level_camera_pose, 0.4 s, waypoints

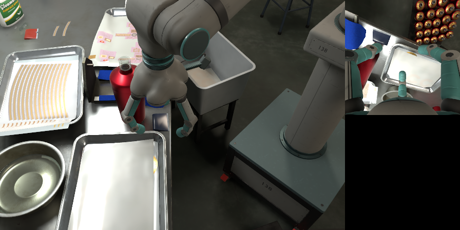R -27 553 454, 1 100 1, -10 1 -100, 94, tips 0 -65 179, 46 26 179, -46 26 179. Camera 1428, 0 76 65, 100 0 0
R493638363501600501490501400094t500500500i500500500m500500500

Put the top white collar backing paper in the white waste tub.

R482646356500600500461500408068t500520500i491495500m509495500
